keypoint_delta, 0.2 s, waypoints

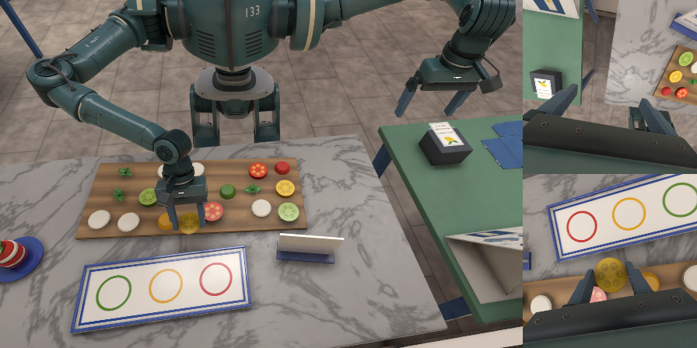R -162 647 305, 6 91 -41, -99 0 -13, 54. L 391 436 497, 0 100 0, -100 0 -6, 110. Base. Camera 1585, 2 82 58, 100 -3 0

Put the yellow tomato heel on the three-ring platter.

R469518415495500501504500502 L500500500 B500500500
